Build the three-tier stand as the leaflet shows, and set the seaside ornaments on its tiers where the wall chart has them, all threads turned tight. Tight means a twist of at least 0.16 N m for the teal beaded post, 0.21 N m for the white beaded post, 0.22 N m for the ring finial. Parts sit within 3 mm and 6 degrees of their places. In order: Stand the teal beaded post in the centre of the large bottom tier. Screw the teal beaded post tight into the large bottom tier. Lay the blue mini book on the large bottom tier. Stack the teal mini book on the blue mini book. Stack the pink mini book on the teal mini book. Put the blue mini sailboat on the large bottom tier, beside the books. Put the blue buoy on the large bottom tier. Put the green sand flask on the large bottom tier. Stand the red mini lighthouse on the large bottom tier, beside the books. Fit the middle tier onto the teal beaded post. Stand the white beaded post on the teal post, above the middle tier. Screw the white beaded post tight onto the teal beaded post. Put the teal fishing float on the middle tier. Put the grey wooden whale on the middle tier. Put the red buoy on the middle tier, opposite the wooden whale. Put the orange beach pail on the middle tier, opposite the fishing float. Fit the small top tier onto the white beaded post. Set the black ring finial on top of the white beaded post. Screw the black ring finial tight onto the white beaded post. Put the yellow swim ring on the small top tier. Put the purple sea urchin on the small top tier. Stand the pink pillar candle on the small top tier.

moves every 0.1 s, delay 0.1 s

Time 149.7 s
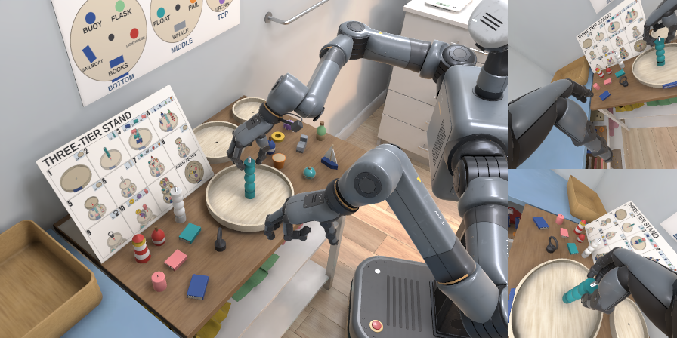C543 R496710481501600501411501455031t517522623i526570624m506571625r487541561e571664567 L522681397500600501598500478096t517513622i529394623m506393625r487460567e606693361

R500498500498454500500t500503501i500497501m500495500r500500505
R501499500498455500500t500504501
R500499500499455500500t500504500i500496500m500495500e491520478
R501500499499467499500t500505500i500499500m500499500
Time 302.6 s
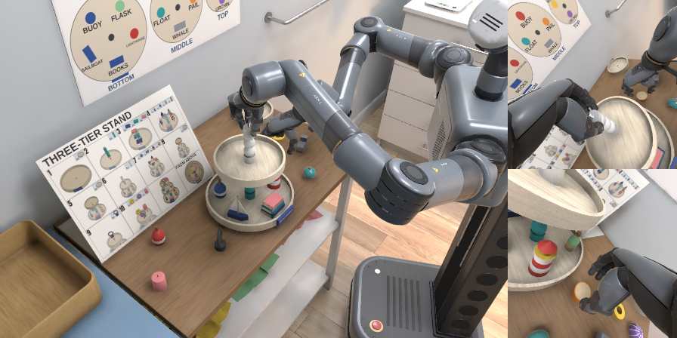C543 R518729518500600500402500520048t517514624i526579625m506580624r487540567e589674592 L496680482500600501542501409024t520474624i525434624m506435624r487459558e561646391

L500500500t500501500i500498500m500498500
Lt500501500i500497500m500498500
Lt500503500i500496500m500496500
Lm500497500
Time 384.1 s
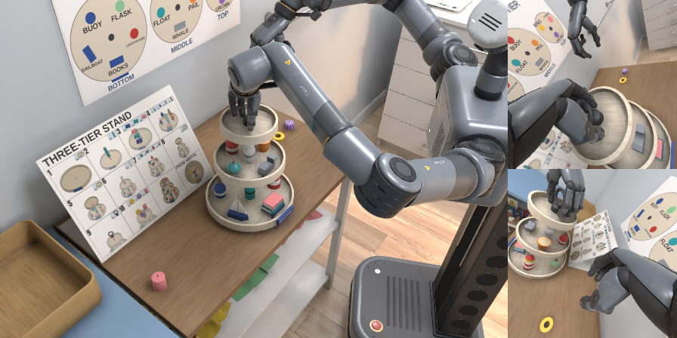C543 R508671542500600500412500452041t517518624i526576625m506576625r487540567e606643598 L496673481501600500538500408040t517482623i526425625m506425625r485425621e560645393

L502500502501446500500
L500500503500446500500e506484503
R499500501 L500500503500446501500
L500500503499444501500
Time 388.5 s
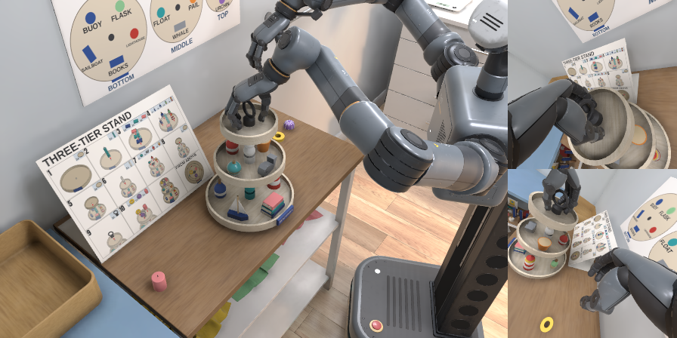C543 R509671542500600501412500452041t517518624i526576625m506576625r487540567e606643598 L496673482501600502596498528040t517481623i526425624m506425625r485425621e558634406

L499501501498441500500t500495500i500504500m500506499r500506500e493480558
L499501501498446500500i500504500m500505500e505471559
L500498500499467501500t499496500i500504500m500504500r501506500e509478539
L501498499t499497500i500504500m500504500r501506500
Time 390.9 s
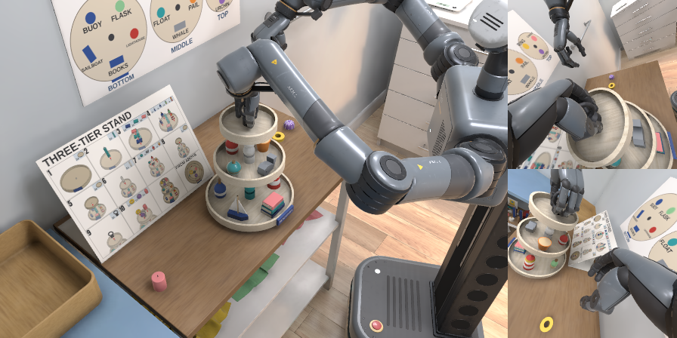C543 R509671542500600501412500452041t517518624i526576625m506576625r487540567e606643598 L496674482500600501492501400021t519471623i525436624m506432624r486438621e554649400

hold
Lt499492498i500504499m500503499
L497498502500500500500t500499500i500500501m500500501
Lt500501500i500499500m500499500r500499500
L498499501t499501500i500498500m500498500r500498500
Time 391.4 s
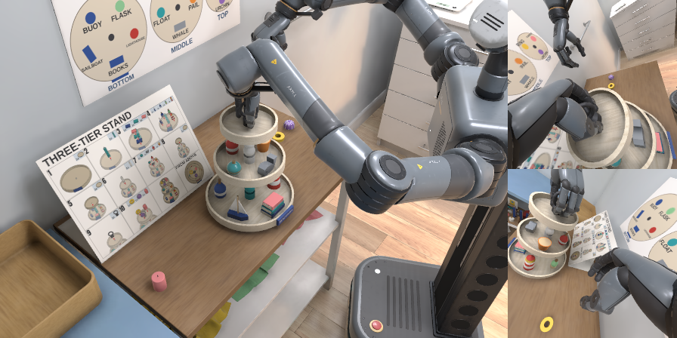C543 R509671542500600501412500452041t517518624i526576625m506576625r487540567e606643598 L496673482500600501492501400023t520473624i525435625m506432625r486438621e554649401

Lt499501499i500498499m500497499r500497500
R500500499 L499499499t499501500i500497500m500496500r500496500
R500500499 Lt498507499i501493500m500494500r499490500
Lt497508500m500496501r499490500
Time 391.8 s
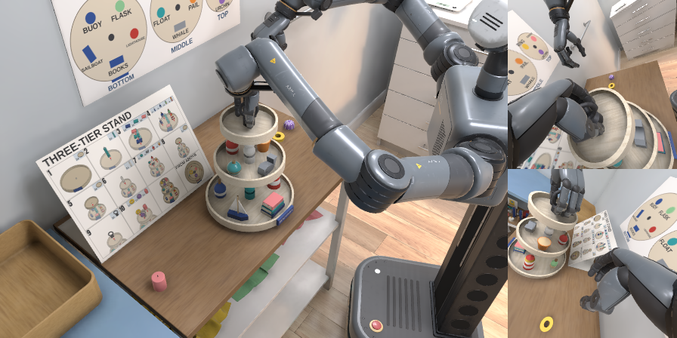C543 R509671542500600500412500452041t517518624i526576625m506576625r487540567e606643598 L496673482500600501492501400030t519476624i525432624m506428624r486434621e554649401

Lt498505500i500495501
hold
hold
hold
L500500499
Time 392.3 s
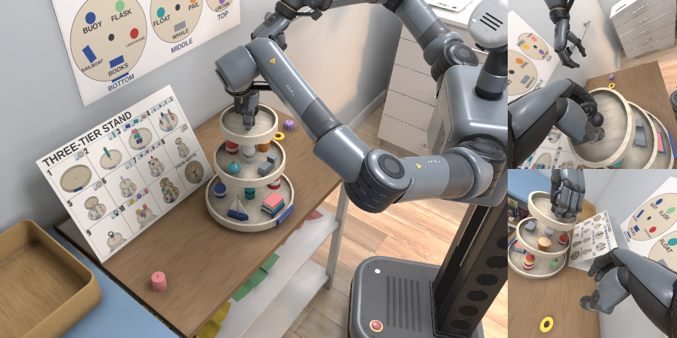C543 R508671542500600500412500452041t517518624i526576625m506576625r487540567e606643598 L496673482500600501492501400041t517482624i526426625m506425625r485425622e554649401

hold
L500500499500487500500
L501500499499464500500
L502500500500450500500e524483474
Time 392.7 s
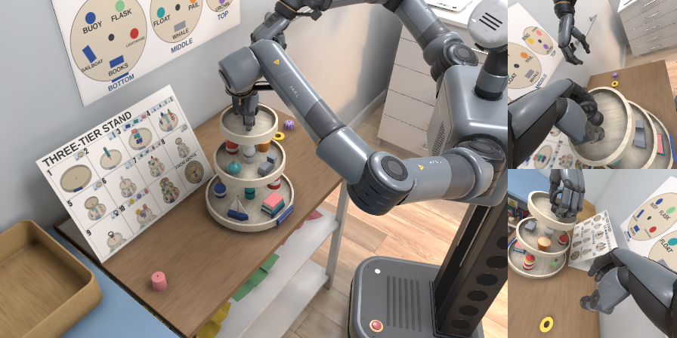C543 R508671542500600500412500452041t517518624i526576625m506576625r487540567e606643598 L495673481501600500527500404041t517482624i526426625m506425625r485425622e557647396

L503499501501448500500
L502499502500448500500
L500500502500448501500
L499501502500447501500
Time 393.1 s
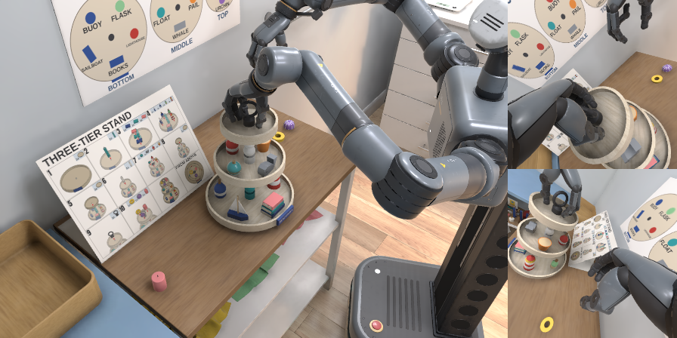C543 R508671542500600500412500452041t517518624i526576625m506576625r487540567e606643598 L496673482501600501587499451040t517482624i526426625m506425625r485425622e563641391

L500501502500444501500e492485523
L500500502500442501500
L499499502499441501500e485483544
L498500502499441500500t500497500i500503500m500503500r500503499
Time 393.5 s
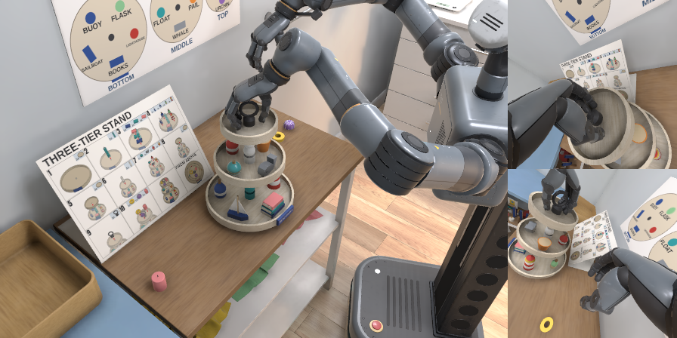C543 R509671542500600501412500452041t517518624i526576625m506576625r487540567e606643598 L496674482501600502597498524040t517482624i526426625m506425625r485425622e559634404

L499500502499441500500t500494500i499506500m500506500r501506499e491482557
L499501501498443500500i499506500e502473561
L500498500498463500500t500495500i499506500m500506500r500505500e508476544
L501497500499486500500t500496500i499506500m500506500r500504500
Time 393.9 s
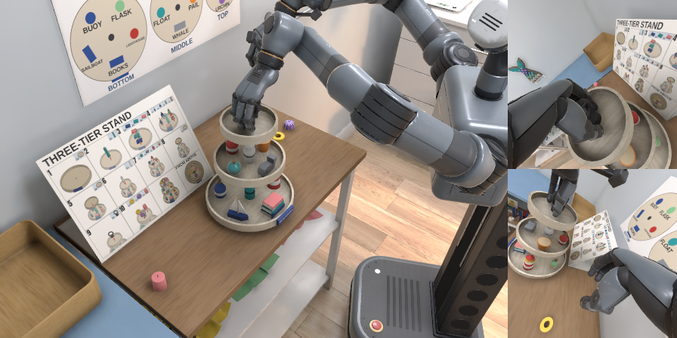C543 R508671543500600500412500452041t517518624i526576625m506576625r487540567e606643598 L495674483501600501553499585028t517476624i525432625m506430626r485431621e558625426

L500499498t500496500i500504500m500502499r500504500e505493506
Lt500496500i500501499r500504500e506493504
L501499499t500498500i500503499m500503499r501506500
L501500500499503500500t500491498i499507498m500505499r501507500e504495499
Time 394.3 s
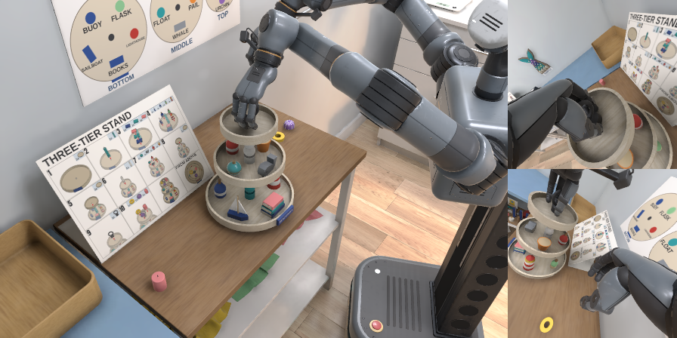C543 R508671542500600500412500452041t517518624i526576625m506576625r487540567e606643598 L495674482501600501552499585025t517474624i525434625m506432625r486436621e560623428

L500500499500522500500t501485495i499512497m500507498e507494481
L500500499501545500500t501482495i499512497m500507498
L501499499501556500500t501482495m500507498
L501499499500559500500
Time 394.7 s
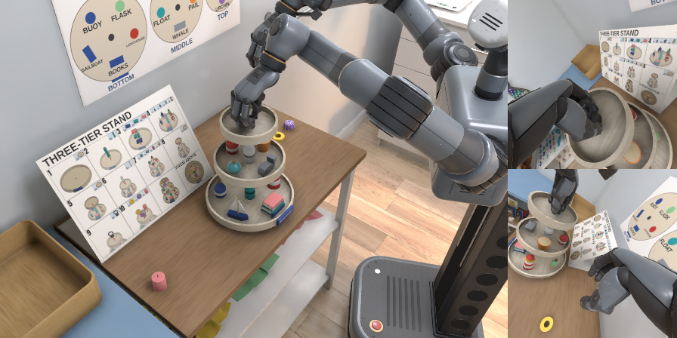C543 R509671542500600500412500452041t517518624i526576625m506576625r487540567e606643598 L495674483501600501589498545022t517473623i525437625m506434625r486441621e563623413

L501499500500559500500
L501499499501559500500
L501499498501556500500e508518467
L500499498501553500500
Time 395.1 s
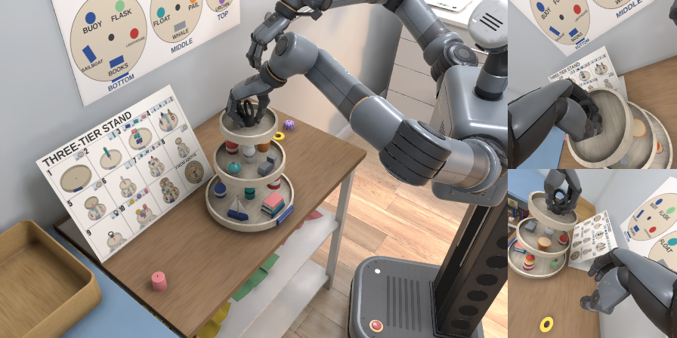C543 R509671542500600500412500452041t517518624i526576625m506576625r487540567e606643598 L496674483501600500592499460021t517473624i525437625m506434625r486442621e566631395

L499499499501552500500e494522488
L499499499501553500500e482535496
L498499498501554500500e474538507
L498499498501555499500
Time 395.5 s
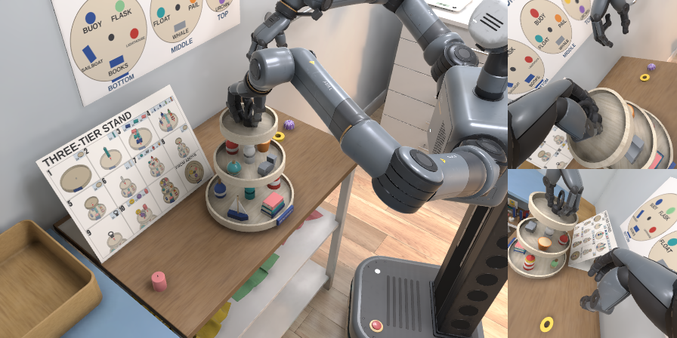C543 R509671542500600501412500452041t517518624i526576625m506576625r487540567e606643598 L496674482500600500526500404021t518473624i525436625m506434625r486442621e560644394

L498499499501548499500t500489497i500506498m500504499
L498499499501526499500t499498500i500501500m500501500
Lt499501500i500499500m500499500r500499500
L499499499500501500500t499501500i500499500m500498500r500498500
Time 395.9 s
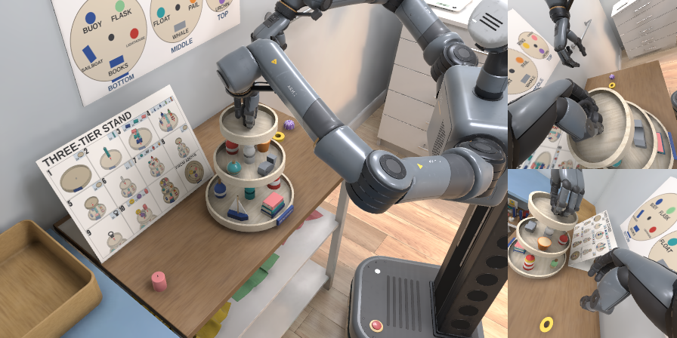C543 R509671542500600500412500452041t517518624i526576625m506576625r487540567e606643598 L496673482500600501493501400024t518475624i525435625m506433625r486441621e554649400

L499499499t499502500i500499500m500498500r500497500
L499499499t499502500i500498500m500497500r500497500
L499500499500491499500t500506499i501492499m500493499r499491500
L500500499500469500500t500506500i501490499r499487500
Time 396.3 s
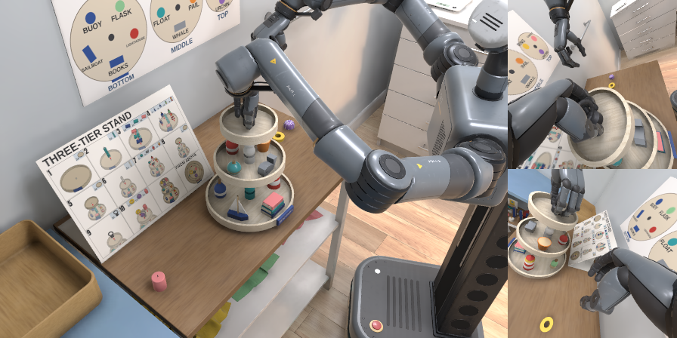C543 R508671542500600500412500452041t517518624i526576625m506576625r487540567e606643598 L495673482500600501498501400031t517477624i526431625m506429625r486436621e555648399

L502500499499452500500
L503499500500448500500i500498500r499493500e522483479
L502499502501448500500
L501501503500447500500
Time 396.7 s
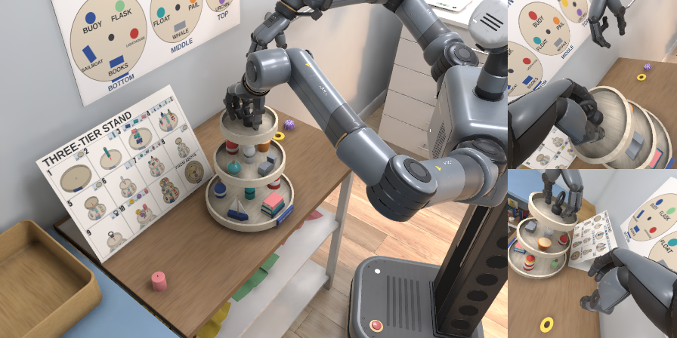C543 R509671542500600500412500452041t517518624i526576625m506576625r487540567e606643598 L496673481501600500573499432041t517482624i526425625m506425624r485425621e563642391

L500501503500447501500
L500501502500445501500e495485519
L500500502500442501500
L499499502499441501500
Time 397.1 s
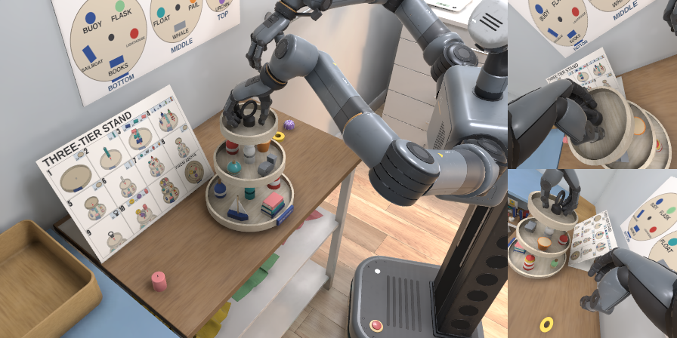C543 R509671542500600501412500452041t517518624i526576625m506576625r487540567e606643598 L496674482501600501600499509041t517482624i526425625m506425624r485424621e561636399

L499500502499441500500t500497500i500501500m500501500r500501500e485485550
L498501502499440500500t500493500i500505500m500505500r500505500e490482555
L499501501499441500500e500474561
L500499500498459500500t500494500i500505500m500505500r500504500e507475548
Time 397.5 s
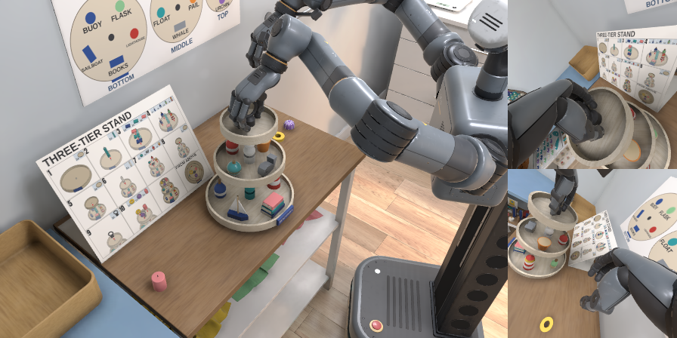C543 R508671542500600501412500452041t517518624i526576625m506576625r487540567e606643598 L495675483501600502565498576032t517477624i526429625m506429624r485428621e557628421

L500497499498482501500t500495500i500505500m500505500r500504500
Lt500495500i500505500m500499500r500504500e505492508
L500500497500500500500t500496500i500505500m500499500r500504500
Lt500500499i500503500r500504500e505494502
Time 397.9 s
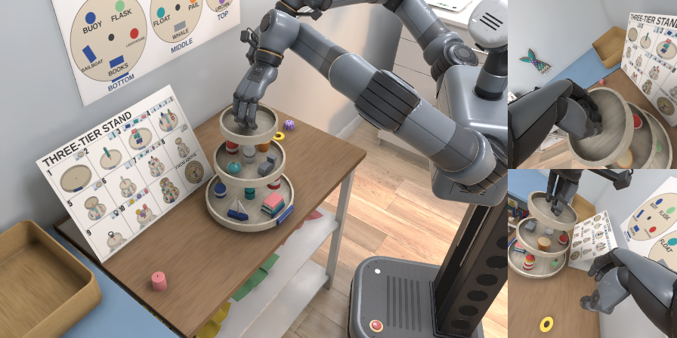C543 R508671542500600501412500452041t517518624i526576625m506576625r487540567e606643598 L495674482500600501552499585025t517473624i525434625m506429625r486433621e559624428

L500500499500501500500t500493498i500502499m500503499r500505500
L500500499500518500500t501485496i500505498m500506499e506495485
L500500499500541500500t501480494i499509497m500507498
L501499498500555500500
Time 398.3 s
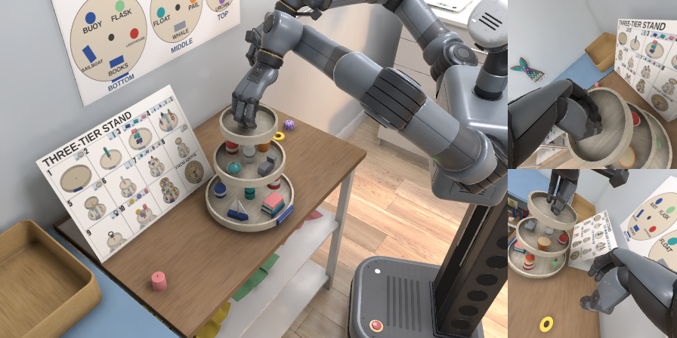C543 R509671543500600500412500452041t517518624i526576625m506576625r487540567e606643598 L495674483501600500581499558021t518471623i525435624m506431624r486438621e562622420

L501499498500559500500
L500499498501559500500
L500499498501559500500
L499499498501557500500e509518465
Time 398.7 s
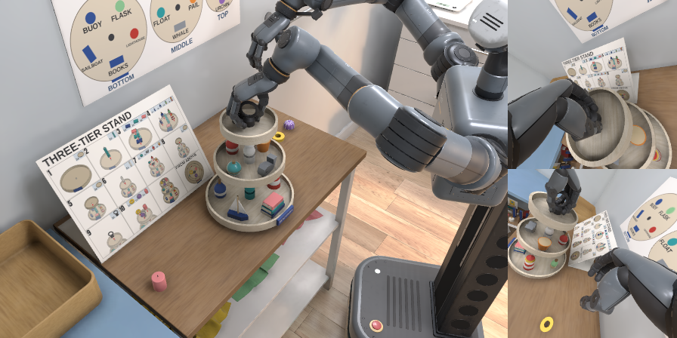C543 R509671542500600500412500452041t517518624i526576625m506576625r487540567e606643598 L496674483501600500599499485021t518471623i525435624m506432624r486438621e565629399

L498499498501554500500
L498499498501552500500
L497499499501552501500e487528494
L497499499501552500500e477537503
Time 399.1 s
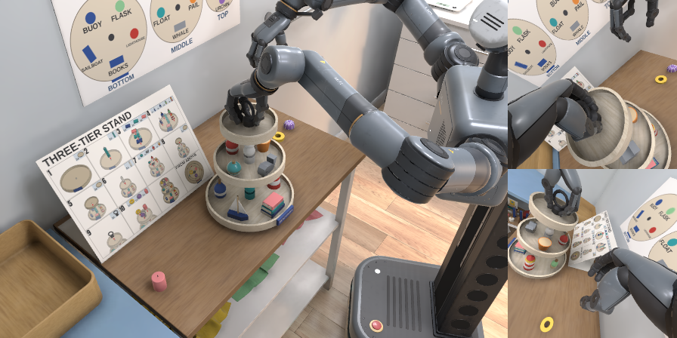C543 R509671542500600500412500452041t517518624i526576625m506576625r487540567e606643598 L496674482500600500558500419021t518471623i525435624m506432624r486438621e564638392

R499501501 L497499499501554500500
L497499500501552500500
L497499501501533500500
L497499502501513500500
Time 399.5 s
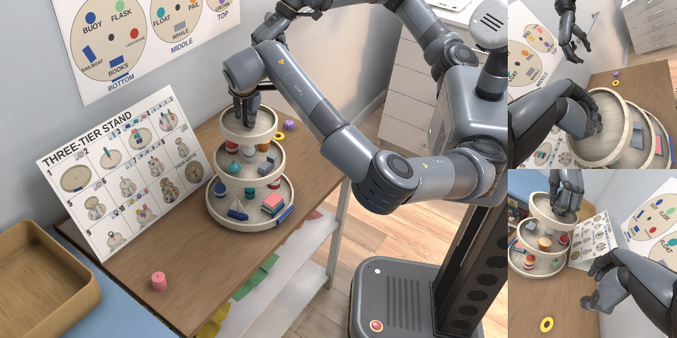C543 R509671542500600501412500452041t517518624i526576625m506576625r487540567e606643598 L496674482500600501495501400021t519471623i525435624m506432624r486438621e555647400

Lt498483495
L498499502
Lt498485496i500507498m500504499
Lt500494498i500503499m500502499
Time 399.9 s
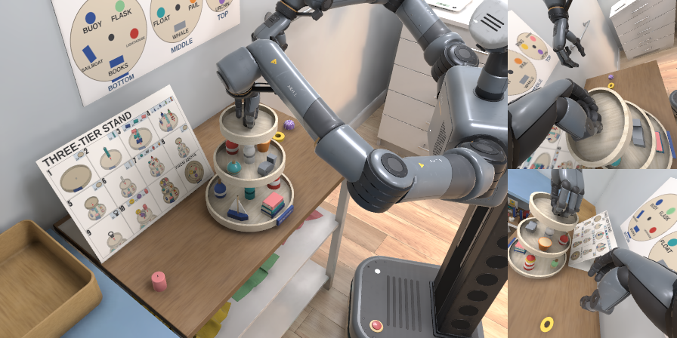C543 R509671542500600501412500452041t517518624i526576625m506576625r487540567e606643598 L496674482500600501492501400021t518471624i525435624m506432624r486438621e554648400

Lt501500500i500499500m500499500
L497499501500499500500t500501500r500499500
L498499500t500501500i500498500m500498500r500497500
Lt499501499i500498500m500497500r500496500
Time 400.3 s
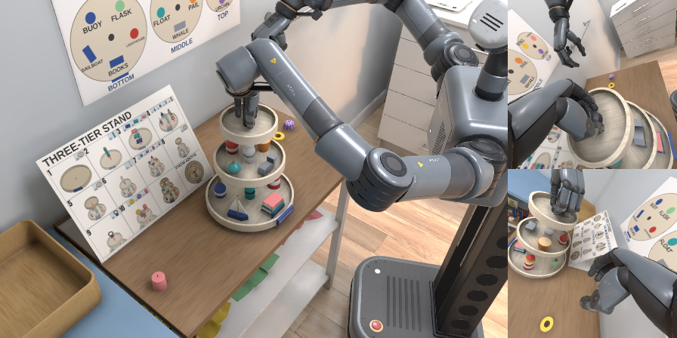C543 R509671543500600500412500452041t517518624i526576625m506576625r487540567e607643598 L496674482500600501493501400026t520474624i525434624m506431624r486437621e554648400

R500500499 L499499499500499500500t499503499i500495500m500495500r499494500
L500499499500481500500t498508499i501493500m500494500r499490500
L501500499500459500500t498507500m500497500
L502500499500449500500t498504500e524484475
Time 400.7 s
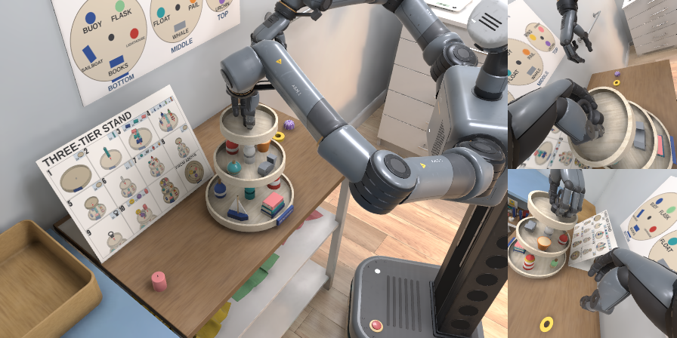C543 R508671542500600500412500452041t517518624i526576625m506576625r487540567e606643598 L495674482501600500532500405040t518482623i526426624m506425624r485426621e558646395

L503499501500447500500i500498500r500498500
L502499502500447501500
R499500501 L500500503501447501500
L499501503501446501500
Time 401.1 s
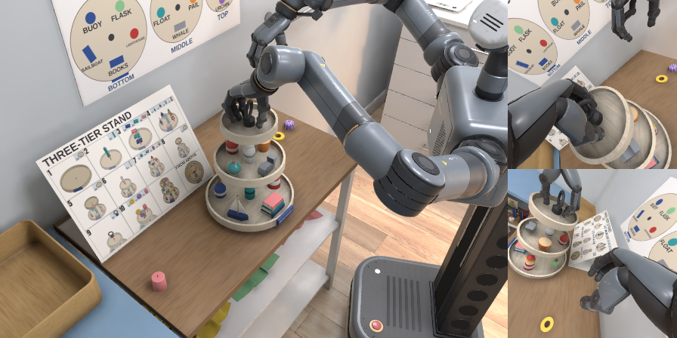C543 R509671542500600500412500452041t517518624i526576625m506576625r487540567e606643598 L496674482501600501590499456040t517482623i526425624m506425624r485425621e564639392

L500501502500444500500e491483526
L500500502499442500500
L499499502499440501500e486483546
L498500502499440501500t500496500i500503500m500503500r500503500
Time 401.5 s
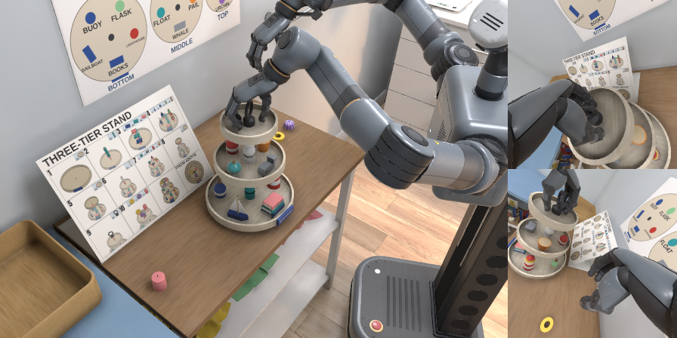C543 R509671542500600501412500452041t517518624i526576625m506576625r487540567e606643598 L496674483501600502591498541040t517482623i526425624m506425624r485425621e559633406

L498500501499441500500t500495500i500504500m500504500r500505500e492484557
L499500500498448500500m500504500e502477556
L500498500498470501500t500497500i500503500m500504500r500504500e507481536
L501498499t500497500i500504500m500504500r500504500
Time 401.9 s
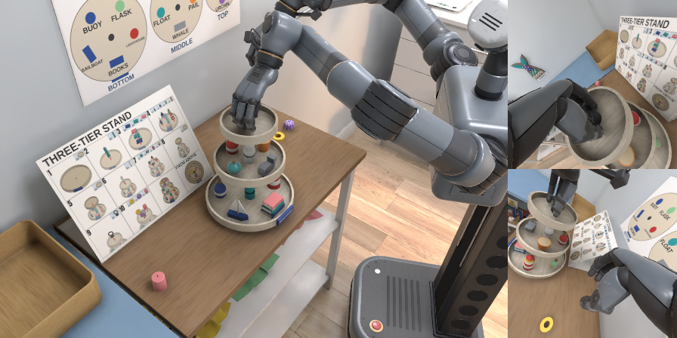C543 R509671543500600500412500452041t517518624i526576625m506576625r487540567e606643598 L495674483501600501552499585031t517477623i526430624m506429624r485431621e558625427

Lm500499500r500504500e505494504
L499500497t500497500i500503500m500499500r500504500
Lt500497500i500503500r500504500
L499500500500507500500t500502500i500503500r500504500
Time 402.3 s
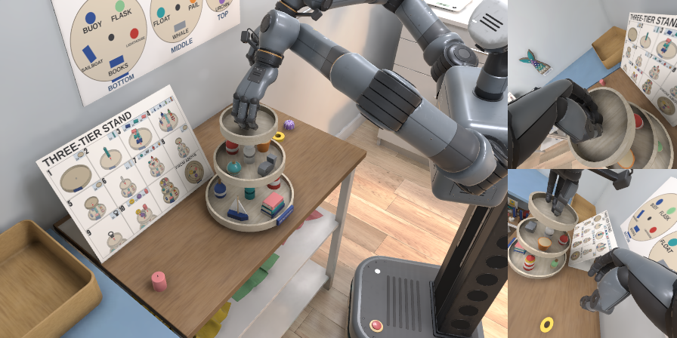C543 R509671542500600500412500452041t517518624i526576625m506576625r487540567e606643598 L495674482500600501552499585028t517475623i525433624m506429624r486435621e559624428

L499500500500529500500i500501500r500504500e506497473
L500500499500549500500t501495500i500501500m500502500r500499500
L502500498501558500500t501487498i500504499m500504499r500498500
L502500499501559500500t502481495i499508497m500505498
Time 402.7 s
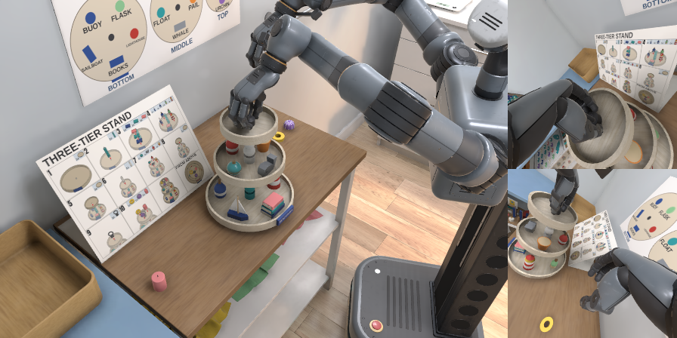C543 R509671542500600500412500452041t517518624i526576625m506576625r487540567e606643598 L495674483501600501592499538024t518473623i525435624m506431624r486436621e562625411

L501500499500559500500i499507498
L500499499500558500500t500484495i499509498m500505499r500502500
L499499498501556500500
L499499498501553500500e503514482
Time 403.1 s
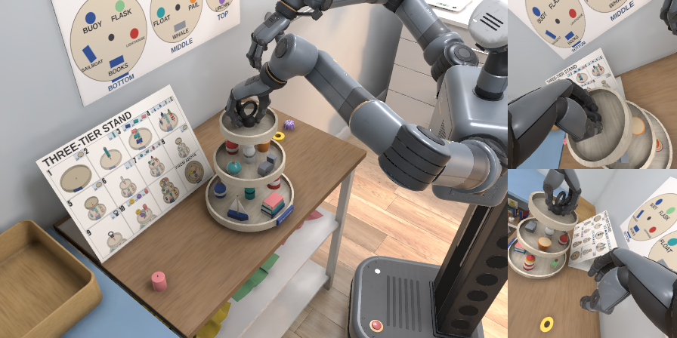C543 R509671542500600500412500452041t517518624i526576625m506576625r487540567e606643598 L496674483501600500589499455021t518471623i525436624m506432624r486437621e566633394

L499499499501551500500e494519492
L498499499501551500500e481533500
L497499498501554499500e472539511
L497499498501557499500m500504499
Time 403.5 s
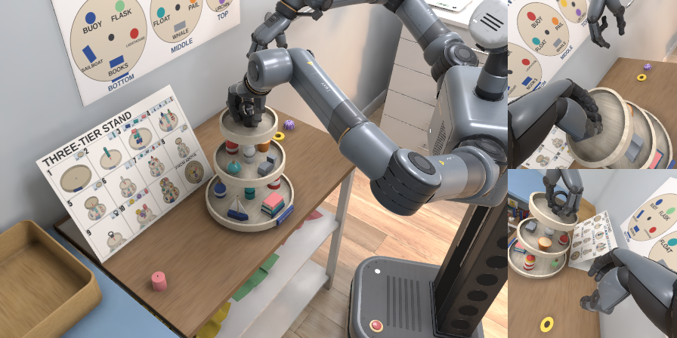C543 R509671542500600501412500452041t517518624i526576625m506576625r487540567e606643598 L496674482500600500521500402021t519472623i525436624m506432624r486438621e559645394

R499501501 L498499500501544500500t499493498i500504499m500502499
L498499501501520500500t499500500i500501500m500500499
R500500501 Lt499501500i500499500m500499500r500499500
L498499500t499501500i500498500m500498500r500498500
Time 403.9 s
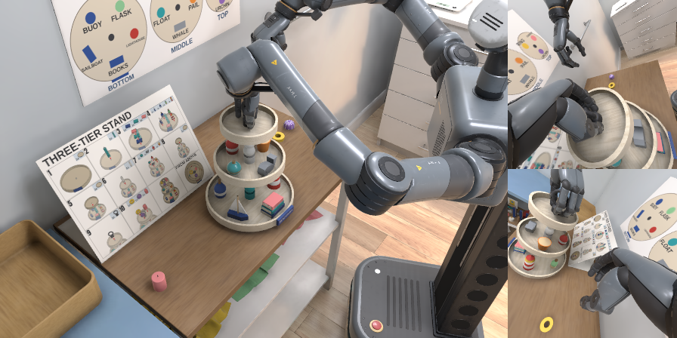C543 R509671542500600500412500452041t517518624i526576625m506576625r487540567e606643598 L496674482500600501493501400025t519474623i525434625m506432624r486437621e554650400

L498499499t499501500i500498500m500497501r500497500
Lt499502500i500497500m500496501r500496500
L500500500500485500500t499507500i501492500m500494501r499490500
R500500499 L501500499499461500500t499507500i501491500m500496500r499490500
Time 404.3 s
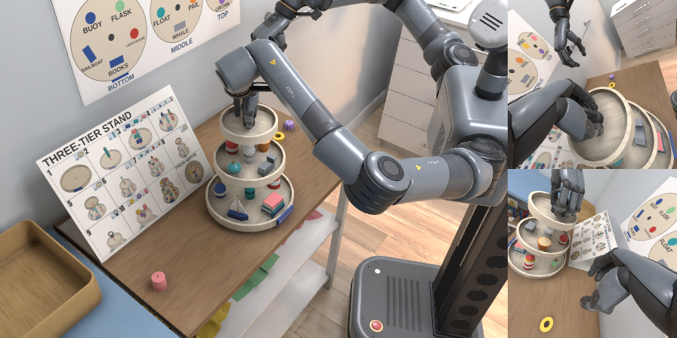C543 R508671543500600500412500452041t517518624i526576625m506576625r487540567e606643598 L495674482500600501502501400032t518477623i526430625m506427625r486432621e555649399

L502500498500447500500t499505500i500495500
L503499500501445500500e521483481
L502500502500446500500t499500500
L501500503500446500500
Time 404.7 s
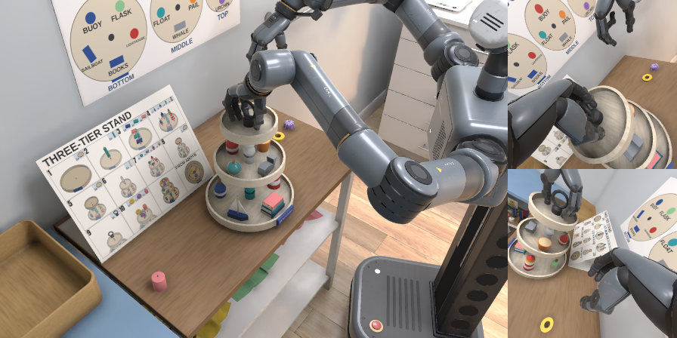C543 R509671542500600500412500452041t517518624i526576625m506576625r487540567e606643598 L496674481502600500579499439040t517482623i526425625m506425625r485425621e563643391

L500501503500445501500
L500500502500444501500e491484526
L500499502500442501500
L499499502499440501500
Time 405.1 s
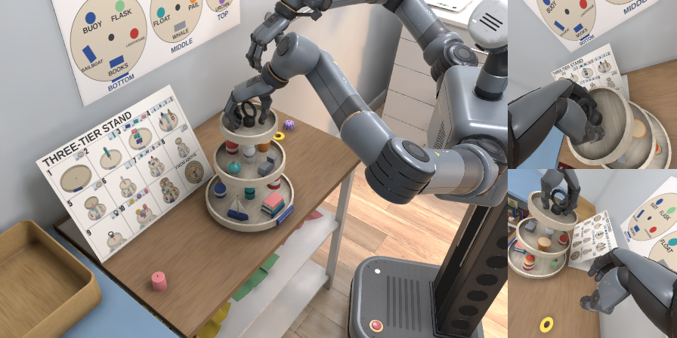C543 R508671542500600501412500452041t517518624i526576625m506576625r487540567e606643598 L496674482501600502600498509040t517481623i526425625m506425625r485425621e559637401

L498500502499440500500t500496500i500504500m500504500r500503500e485486553
L498501502499441500500t500495500i500505500m500505500r500505500e494478558
L499500501498449500500i500505500m500505500e504472556
L501498500498470500500t500496500i500505500m500505500r500504500e508479536
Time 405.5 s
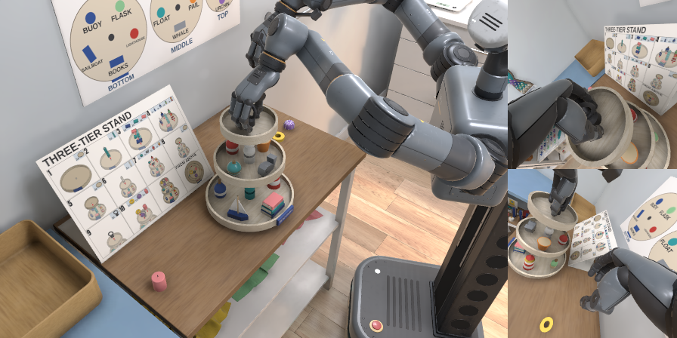C543 R508671542500600500412500452041t517518624i526576625m506576625r487540567e606643598 L495675483501600502559498580031t517477623i526429625m506430625r485429621e556628423

L501498499t500496500i500505500m500501500r500504500
L500499498t500496500i500505500m500500499r500504500e504494504
L500500498t500496500i500500499m500500499r500504500e506492502
L500500499t500500499i500501500m500501500r500505500e505493502
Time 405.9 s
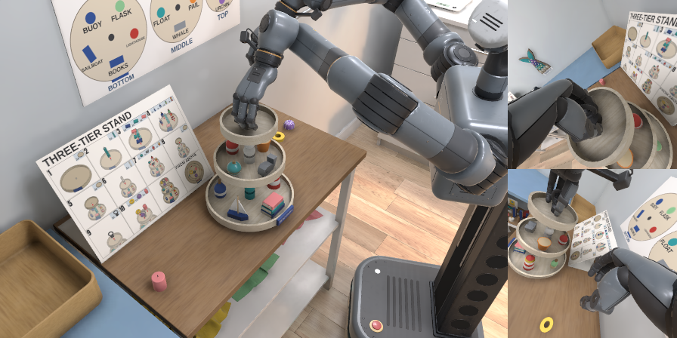C543 R508671542500600501412500452041t517518624i526576625m506576625r487540567e606643598 L495674482501600501552499585026t517474624i525433625m506430624r486434621e559624427

L500500499500507500500t501494498i500504499m500503500e505495494
L500500499500529500500t501490498i499507499
L500500499500550500500m500503499
L501499499501558500500t500490498i500506499m500503499
